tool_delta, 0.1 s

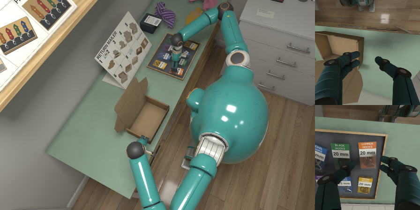R 68 1112 828, 2 100 -1, -33 0 -94, 59, tips 0 -39 145, 12 37 147, -12 37 147. L -137 1014 256, -4 95 30, -43 26 -87, 35, tips 0 26 146, 12 -25 147, -12 -25 147. Base. Camera 2032, -5 90 44, 100 5 0

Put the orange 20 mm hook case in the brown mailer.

R499499532500499500501t500500500i500500500m500500500 L500500500500500500501i500500500m500500500 B500500500
